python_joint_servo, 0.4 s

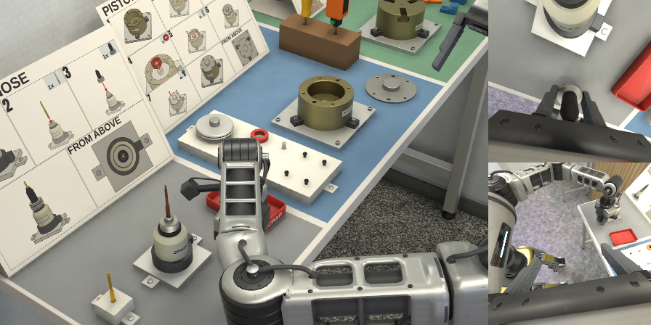R joints 77 47 -28 130 -61 86 -2, 276 -78 1197, 3 74 -67, 100 2 6, 110. L joints 80 45 -85 91 -97 88 65, 483 222 898, -1 0 -100, 32 -95 0, 42. Torso joints 408. Camera -112 851 1815, 53 -56 -64, -73 -68 -1
right.servo_j([1.338, 0.812, -0.492, 2.275, -1.060, 1.509, -0.032])
right.gripper.move(0.110)
left.servo_j([1.388, 0.779, -1.489, 1.596, -1.698, 1.531, 1.140])
left.gripper.move(0.042)
torso.move(0.408)

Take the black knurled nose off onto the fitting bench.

right.servo_j([1.336, 0.813, -0.492, 2.277, -1.061, 1.508, -0.033])
left.servo_j([1.333, 0.772, -1.516, 1.578, -1.745, 1.460, 0.956])
left.gripper.move(0.030)
